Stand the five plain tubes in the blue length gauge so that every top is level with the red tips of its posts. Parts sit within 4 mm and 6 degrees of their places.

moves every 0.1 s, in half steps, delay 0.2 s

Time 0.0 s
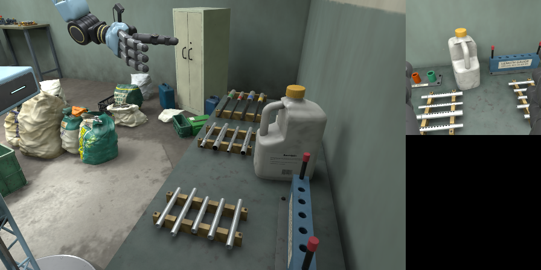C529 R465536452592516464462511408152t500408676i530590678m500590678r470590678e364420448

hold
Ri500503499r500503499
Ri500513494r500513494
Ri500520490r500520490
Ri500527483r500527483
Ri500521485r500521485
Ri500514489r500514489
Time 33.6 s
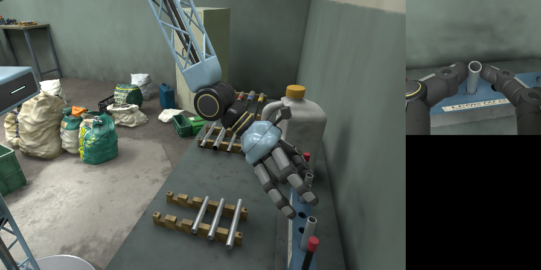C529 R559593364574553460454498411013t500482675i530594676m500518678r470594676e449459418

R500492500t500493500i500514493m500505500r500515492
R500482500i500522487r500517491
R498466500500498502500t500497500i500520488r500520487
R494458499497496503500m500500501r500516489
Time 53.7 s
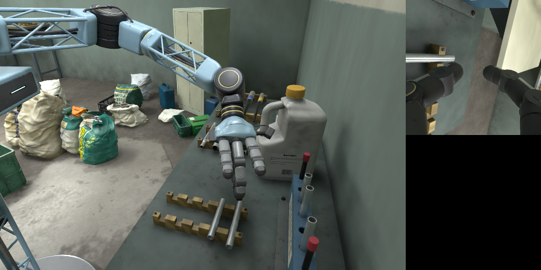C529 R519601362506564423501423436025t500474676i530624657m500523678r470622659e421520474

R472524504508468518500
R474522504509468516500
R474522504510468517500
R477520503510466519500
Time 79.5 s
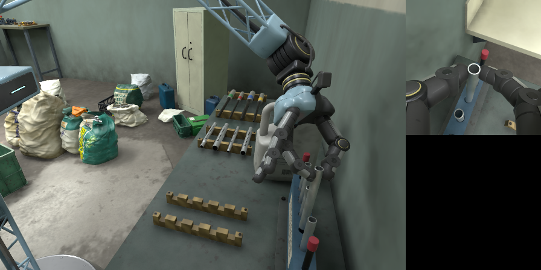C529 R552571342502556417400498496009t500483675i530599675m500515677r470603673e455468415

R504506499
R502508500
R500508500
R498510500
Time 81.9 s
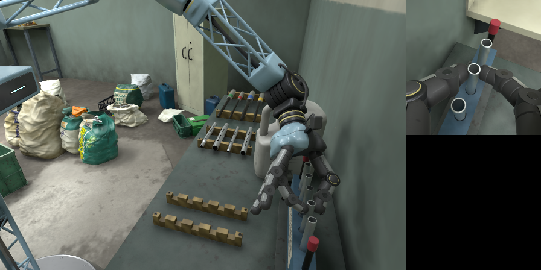C529 R553592342502555416400497496009t500483675i530599675m500515677r470603673e460484416

Rt500525488m500461477
hold
Rt500519492m500469484r500504498
R499502498t500507498m500489496r500501499
Rt500499500m500500501r500499500
Rm500501500r500499501
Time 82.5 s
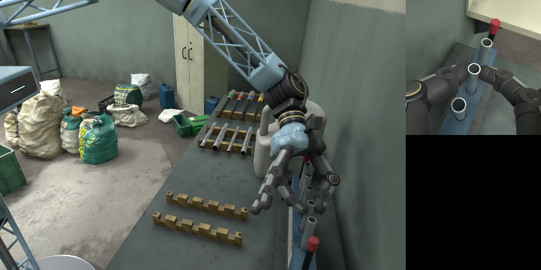C529 R553592342502555416400497496010t500482675i530599675m500515677r470604673e460484416

R500502500t500499499
Rm500500499
Rt500497500i500503498m500503500r500502499
R498498500t500496500m500504499
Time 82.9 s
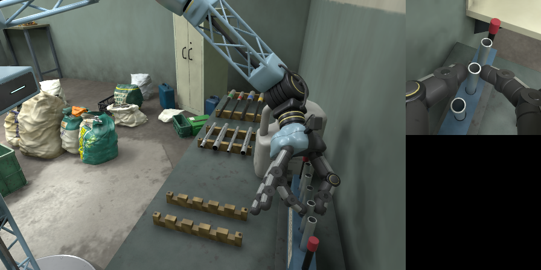C529 R553592342502555416400497496014t500480675i530599675m500518678r470604673e460484416

R500492500t500496500
R500482500i500511493m500503500r500509494
R498468501500498500500t500498501i500516489m500502501r500512491
R493458503500496500500t500497501i500516489m500503501r500509493
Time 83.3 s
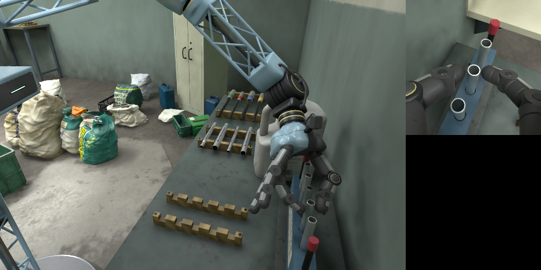C529 R553591342502555416400497496021t500477675i530604672m500521677r470607671e460483416

R481452510500488500500t500493501i500513490m500506501r500512490
R469452518500480500500t500490500i500508493m500509500r500512490
R458458529500472498500t500488500i500505496m500511500r500510492e440426556
R452466532500468498500t500488500m500512500r500507494
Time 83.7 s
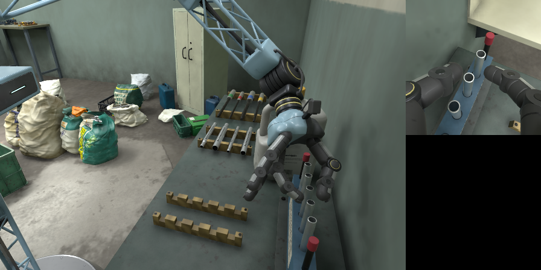C529 R550582344509555417401497488033t500471676i530621659m500527678r470617664e454471420

R450476531500466498500t500491500i500502499m500509500r500505496
R452482528500464498500
R455488526500464500500r500502498
R457490527498464500500
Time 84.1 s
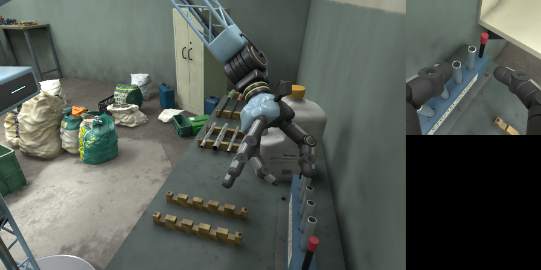C529 R541576351530555422407499463056t500460676i530625657m500539678r470623658e440458433

R460492524499468498500e438498574
R464496522500472498500e441518579
R469496518500476500500
R479498512500482500500
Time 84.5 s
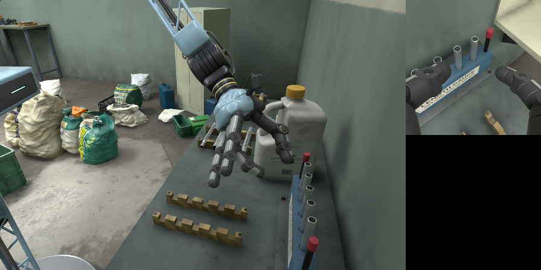C529 R533575356548554431418500442058t500459676i530623658m500539678r470624657e427458448

R486498507500488500500
R491498504500492500500
R487500501500494500500
R485502501500494500500
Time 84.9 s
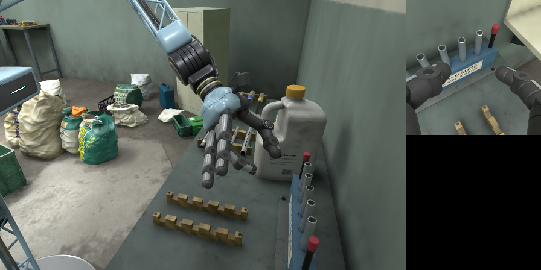C529 R529574358555555437425500434058t500459676i530623658m500539678r470624657e418470464

R489498504498492500500e458624574
R493492511499490498500e453628569
R489492512499490498500e460614550
R489494510500490498500
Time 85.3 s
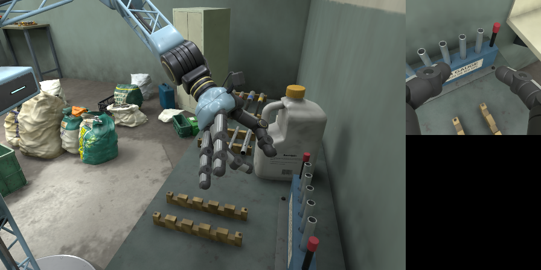C529 R527574360558555440429499430058t500459676i530623658m500539678r470624657e410492477

hold
hold
hold
hold
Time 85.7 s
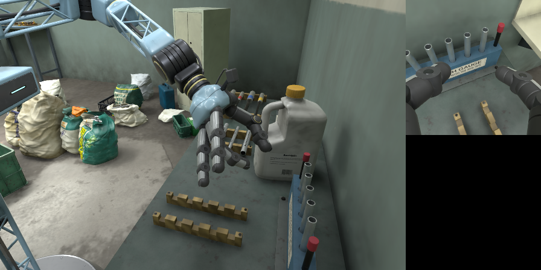C529 R526573361561555443432500427058t500459676i530623658m500539678r470624657e406502482

hold
hold
hold
hold
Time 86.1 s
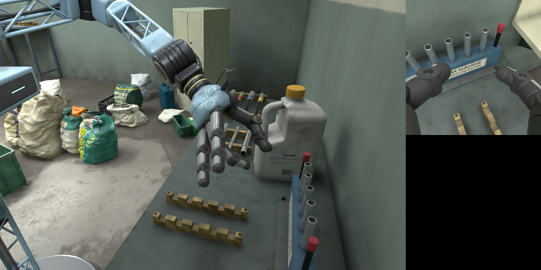C529 R526573361561555443432500427058t500459676i530623658m500539678r470624657e406502482

hold
hold
hold
hold
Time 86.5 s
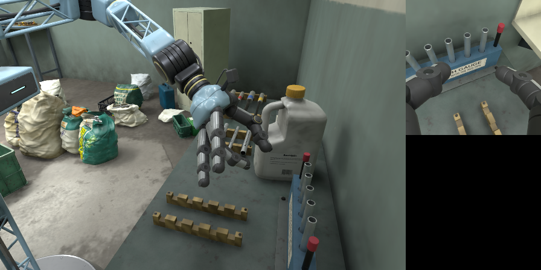C529 R526573361561555443432500427058t500459676i530623658m500539678r470624657e406502482

done
